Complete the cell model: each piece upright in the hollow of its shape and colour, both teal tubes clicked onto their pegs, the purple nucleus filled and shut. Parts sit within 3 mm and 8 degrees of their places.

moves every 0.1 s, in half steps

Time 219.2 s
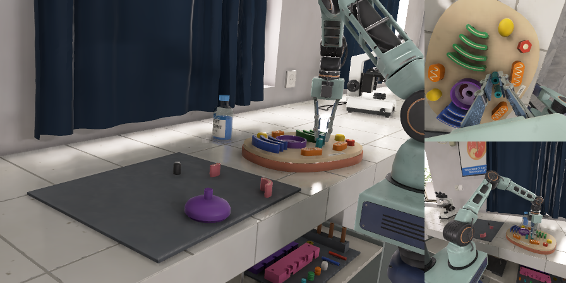C514 R592580599500600500595500470018e573475521

hold
R500504500
R500508500
R500512500
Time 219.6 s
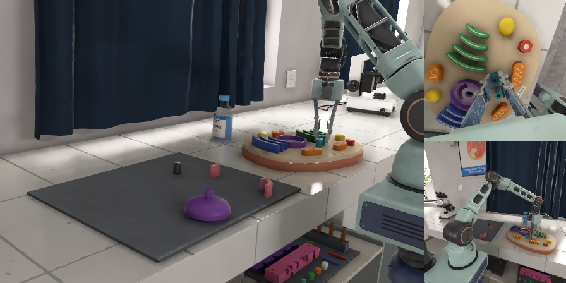C514 R592581599500600500595500470018e573475521

R500512500
R500516500
R500520500
R500522500
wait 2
R500526500
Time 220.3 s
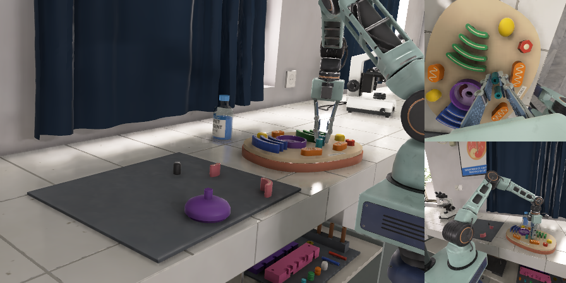C514 R592581599500600500595500470018e573475521

R500530500
hold
R500528500
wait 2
R500522500
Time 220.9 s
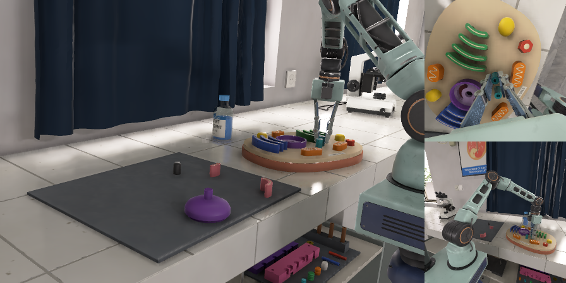C514 R592581599499600500595501470018e573476522

R500514500
R500506500
R500498500
R500496500e492502499
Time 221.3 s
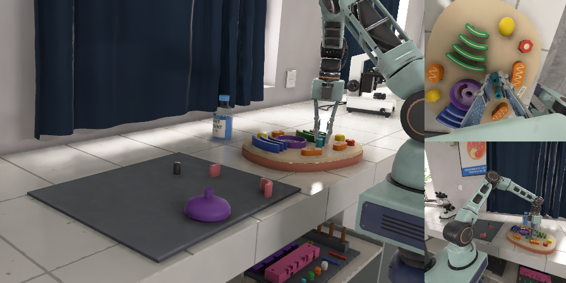C514 R592581599499600500595501470018e573475521

hold
hold
hold
R500500500500500500500
hold
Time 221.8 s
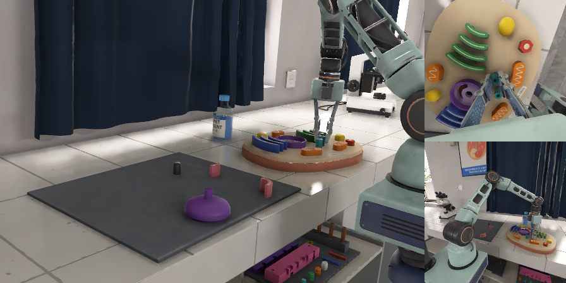C514 R592581599499600500595501470018e572475521

hold
hold
R500500500500500500510
hold
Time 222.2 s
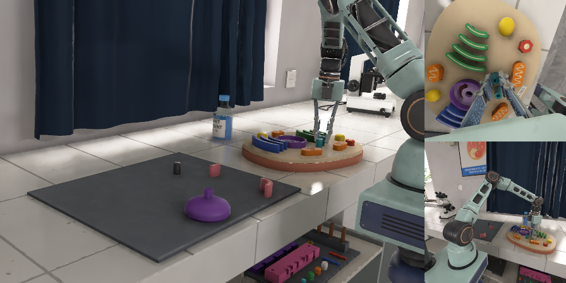C514 R592581599499600500595501470028e572475521

hold
hold
R500500498
R500488500
R500474500500500498500
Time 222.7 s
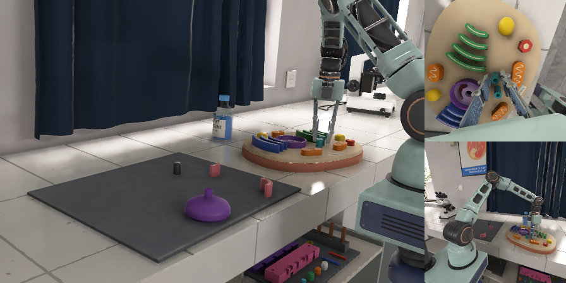C514 R592579599499600500595501470028e572474520

R494458497
R483448490
R456454475500502500500
R424466456500504500504
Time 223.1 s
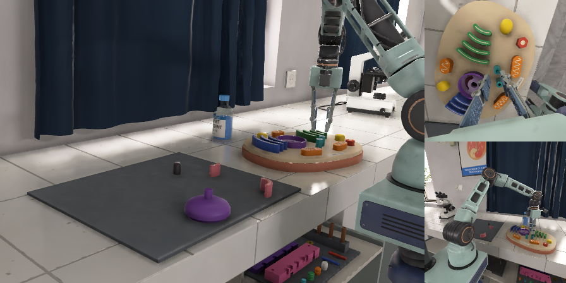C514 R587570596500600500595500470028e572470515

R403480444498506500500
R398488441498506500500e466488438
R396494439500506500500e466492438
R394494439500506500500e470492441
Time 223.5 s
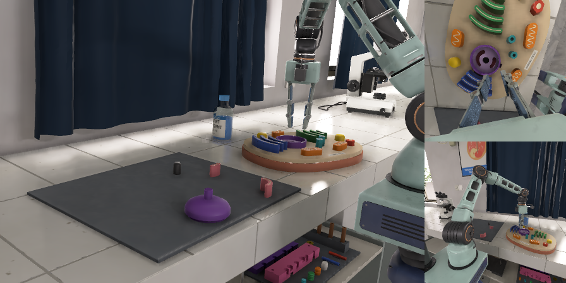C514 R566567583500600500594500465032e566467501

R392496436498506500500e471496447
R396500441498506502500e473500451
R394502439500506502500
R396500439500506500500
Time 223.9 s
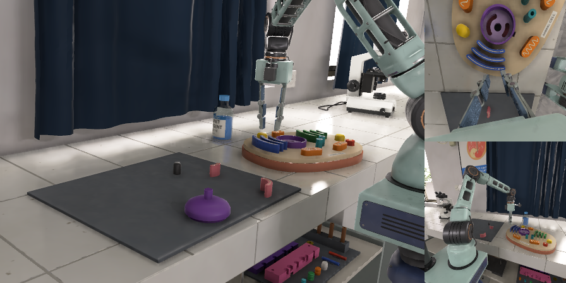C514 R543567570500600500592500461032e559467489

R394500439498506500500
R394500439498506502500
R396500439500506502500
R396502437500506502500e468524462
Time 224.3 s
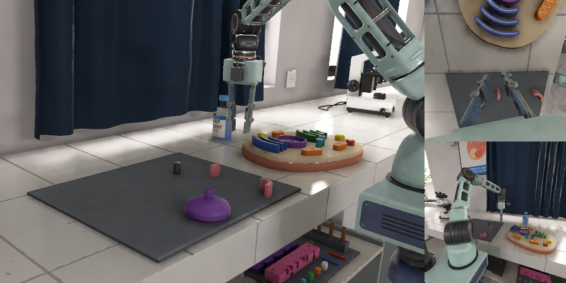C514 R520567556500600499590499457032e554469481

R396506439500506500500
R394510439500506500500
R398516439500506502500
R402524441
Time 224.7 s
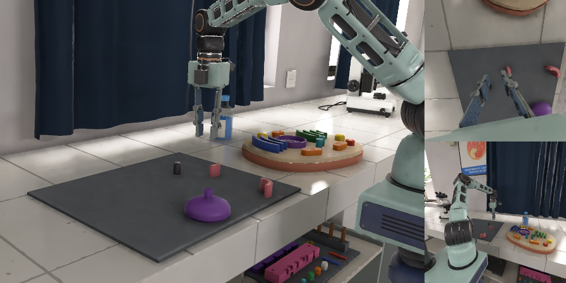C514 R497569543501600500588499452032e546477474

R415532451498504502500
R434540461
R460540476500502502500
R479538488e483522492
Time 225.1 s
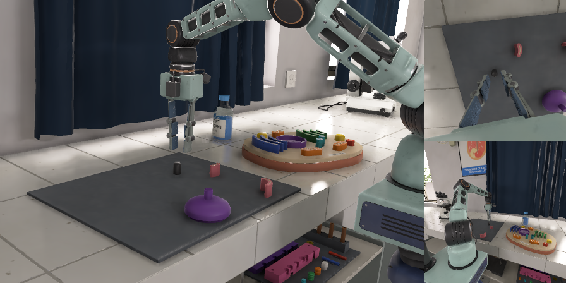C514 R482577534501600499587499450032e538486472

R490528495
R496518500
hold
R502502500
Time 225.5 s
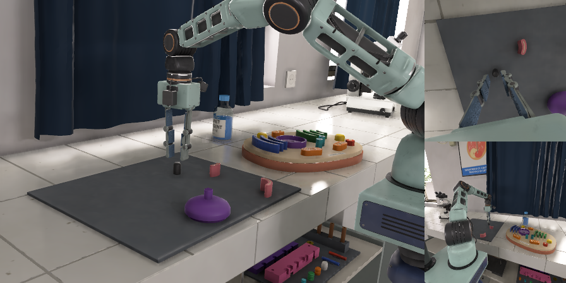C514 R481581534500600499587499450032e537487472

hold
hold
R500512500500502500500
R502526500
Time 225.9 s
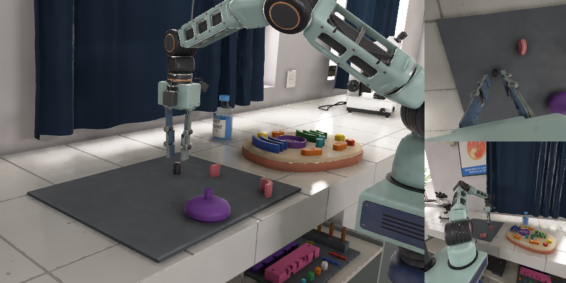C514 R481582534500600499587500450032e537487472

R502532500500502500500
R500530500
R500522500
R500512500500500500481
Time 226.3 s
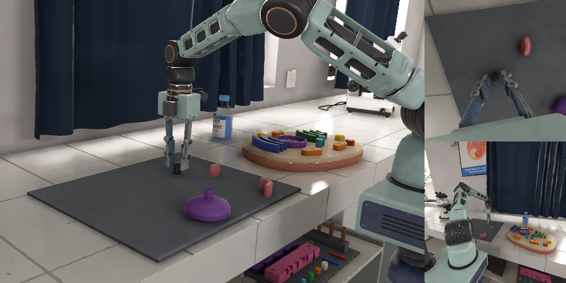C514 R481588534500600499586499449032e536489472

R500504500
hold
hold
hold
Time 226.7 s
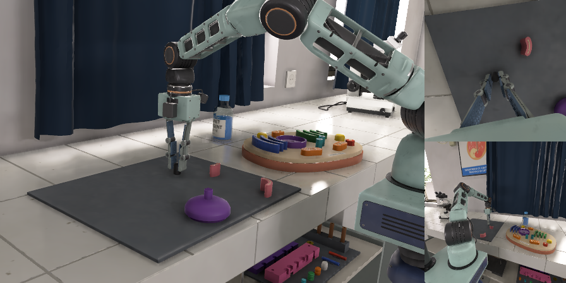C514 R481589534500600499586500449019e536490472

hold
R500498500
R502488500500500500490
R504474502
R511456509500502500500
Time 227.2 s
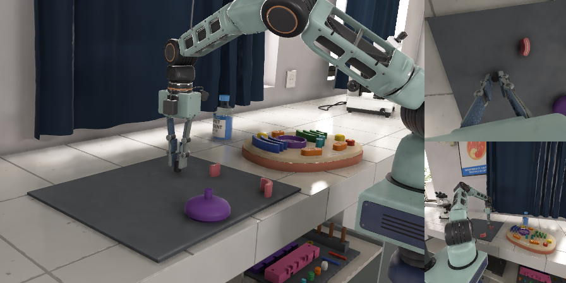C514 R481586534500600499586500449019e537488472

R522440516500504500500
R545436533500506500500
R569440551500510500500e529464513
R588454566498514500500e528468519
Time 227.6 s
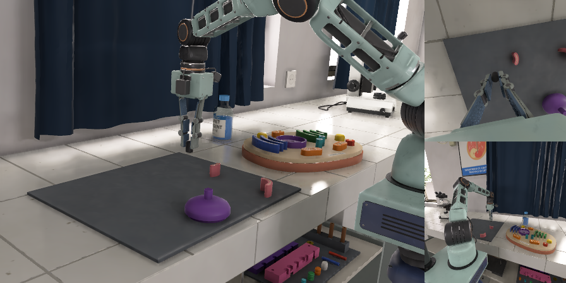C514 R491573541499600499584500445019e542480474

R595468572500516498500
R599480575500516498500
R601488575500516498500
R603494575500516498500
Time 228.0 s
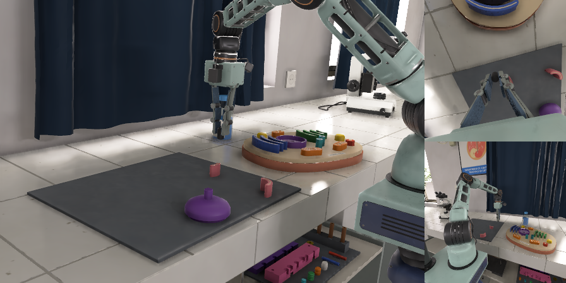C514 R512568557499600499576500435019e548474481

R603498575500516498500
R601500575500514500500e515496544
R601500575502514500500e513502546
R601502575502516498500
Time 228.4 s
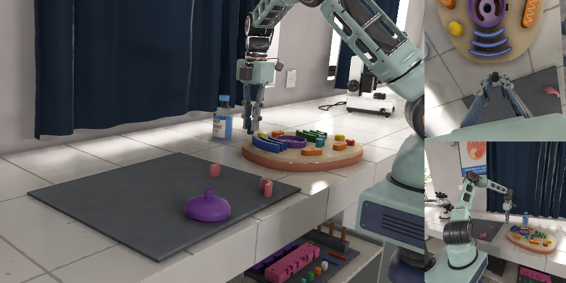C514 R537568575499600499567500426019e553474494

R601506573500516498500
R601510573500516500500
R597516573502514500500
R582520561502512500500
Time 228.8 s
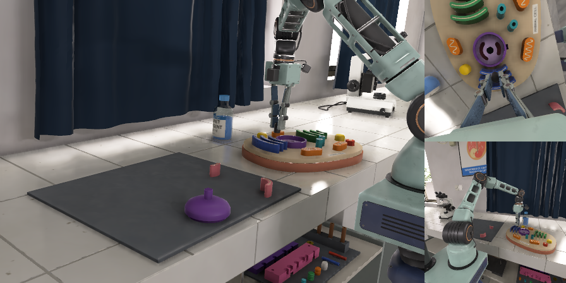C514 R556570589499600499559500420019e557475505

R563524547500510500500e507524547
R545528533500508498500e500524534
R526530519
R511524507
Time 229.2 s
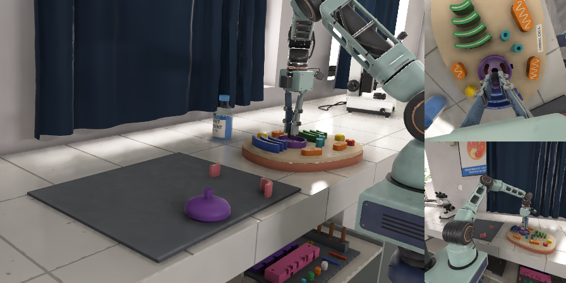C514 R567576597500600499555499416019e559480514

R504514502502500500500
R500508500
hold
hold
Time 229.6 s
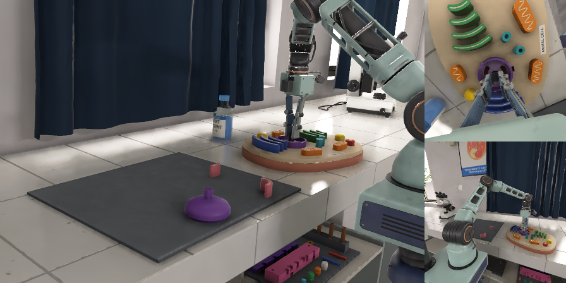C514 R567578597500600500555500416019e559481514

hold
R500500500
R500504500
R500508500
R500510500
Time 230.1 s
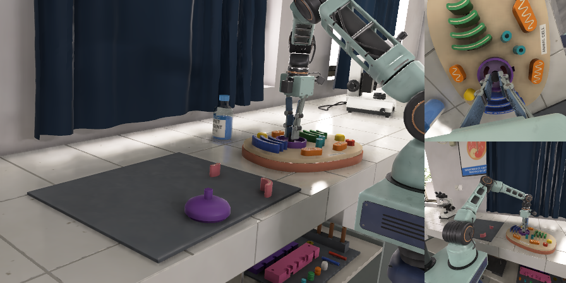C514 R567579597499600499555500416019e558481514

R500510500
R500510500
R500510500
R500512500
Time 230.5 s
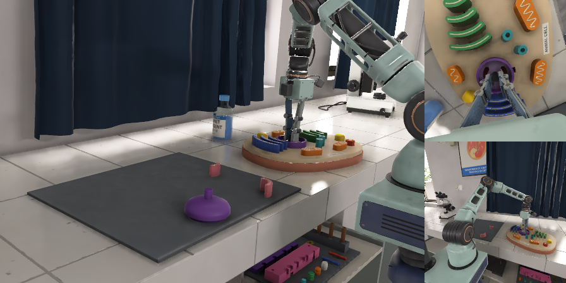C514 R567581597499600500555500416019e558482515

R500510500
R500506500
hold
hold
R500500500500500500510
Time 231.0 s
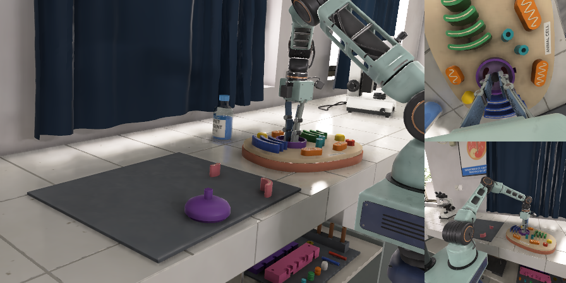C514 R567582597500600500555500416019e558482515

R500500500500500500509
hold
hold
R500494500
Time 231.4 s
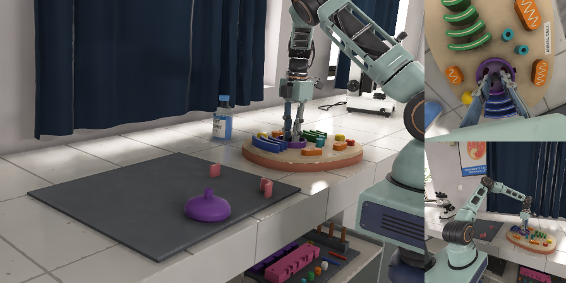C514 R567582597500600500555500416028e558482515

R500484500
R500468496500502500500
R497450492
R489448469500504500500
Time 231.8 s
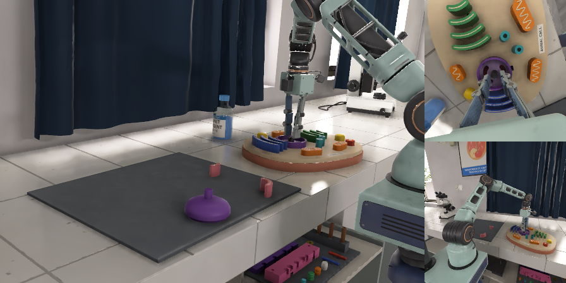C514 R567576596499600500554500416028e559479513

R479462433500510500500e491462433
R470476406500514500540e487460412
R463484396500514500540
R463490392498516498540
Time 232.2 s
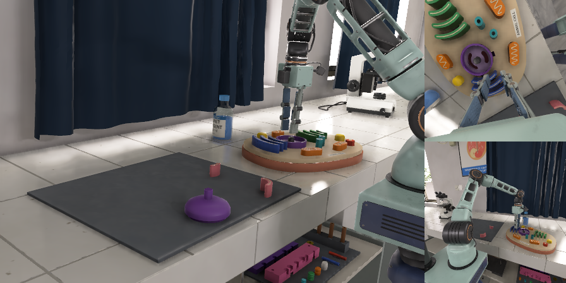C514 R561569578499600500546501411037e558470495

R465494390498516498500
R465496390498516500500
R463498390498516500500e514476407
R463500392498516500500e514484407
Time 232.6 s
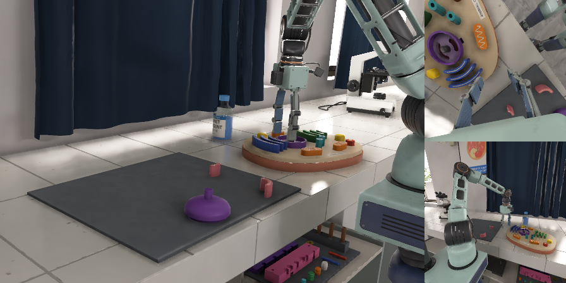C514 R553569554499600500535500406068e561463474

R461502389498516500500
R463506390498516500500
R463508392498514500500
R465514392498514500500
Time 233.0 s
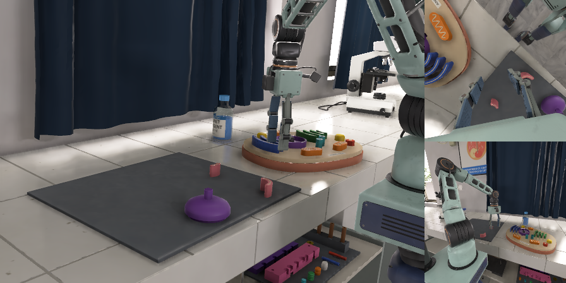C514 R545570530499600500523500403068e567460454

R465522392498516500500
R468528404498514500500e506518428
R474534425498510500500
R481538448498506500500
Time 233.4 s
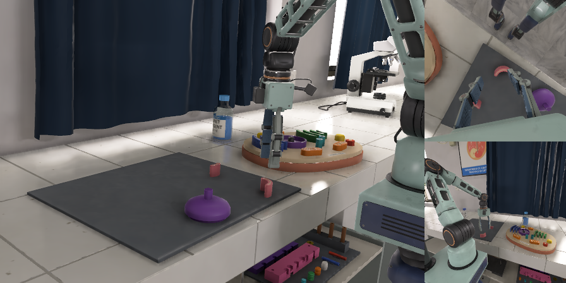C514 R539576509500600500513500401068e569463438

R489538471
R495532487498502500500
R498522496
R500510500
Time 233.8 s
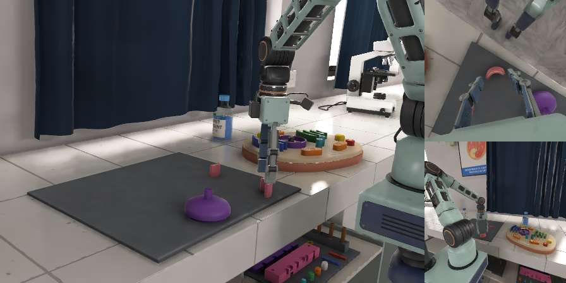C514 R537583505501600499511499401068e566466437

hold
R500500500
hold
hold
R500506502
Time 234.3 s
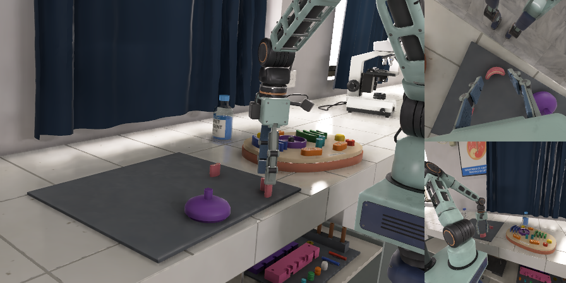C514 R537583505500600499511499401068e566466437

R500512502500498500500
R500514500
R500512500
R500508500
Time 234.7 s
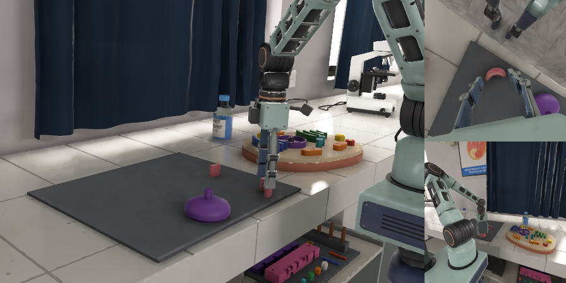C514 R537586505500600499512499401068e564466438

R500506500500500500481
hold
hold
hold
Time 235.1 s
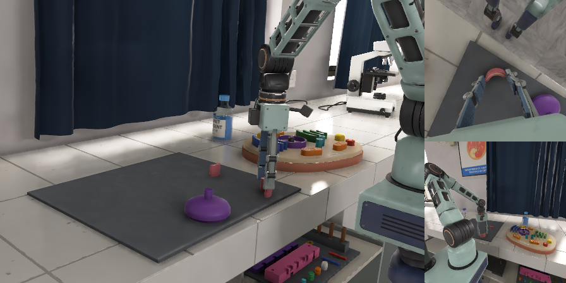C514 R537586505500600499512499401056e564467438

hold
hold
R500498500500500500490
R500486500
R502472502
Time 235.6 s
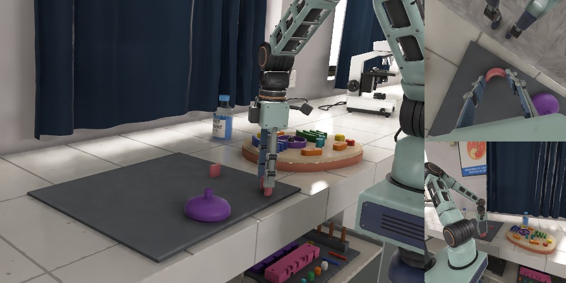C514 R537584505500600499512499401055e565466438

R502452504500498500500
R503434510500494500500
R509422531500480500500
R518422558500466500500
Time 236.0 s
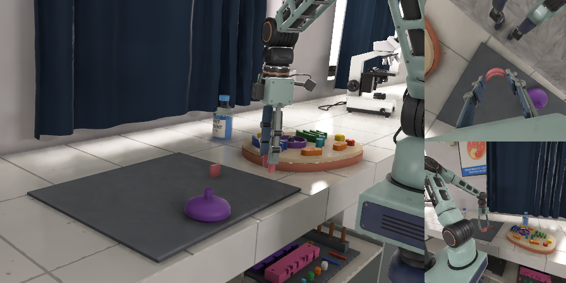C514 R539570510500600499523499403055e572461438

R527448591500448500500
R532480614500432498500
R533496622500428500500
R535498622502426500500e486496599
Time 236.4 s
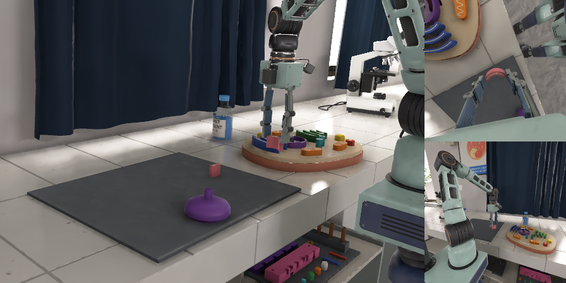C514 R546565534500600498567498425055e574455459

R537500623502426500500e478508592
R536502620502426500500e476514592
R535502622502426500500e480520594
R535500622502426500500e484524595
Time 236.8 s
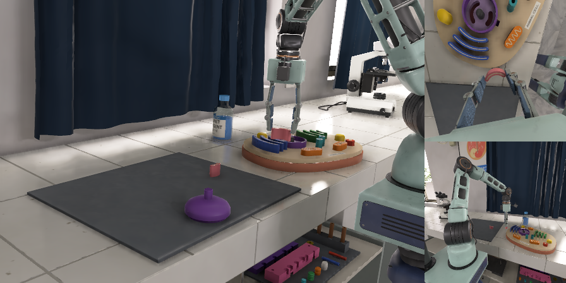C514 R553565560500600498596499472055e569458480

R536500620500426502500e490530595
R536500620500424502500e496534598
R536502620502424500500
R534506616502430500500
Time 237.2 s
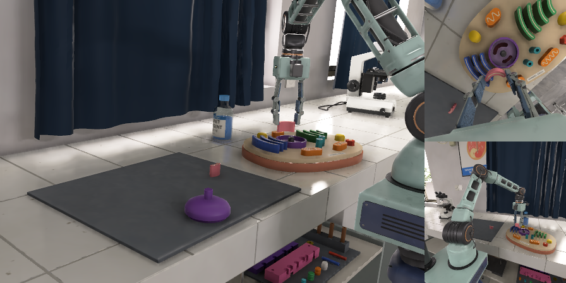C514 R560565586500600498596500528055e568466502

R528518593502442502500
R523532573502454502500
R512538541504474500500
R504538519504488500500
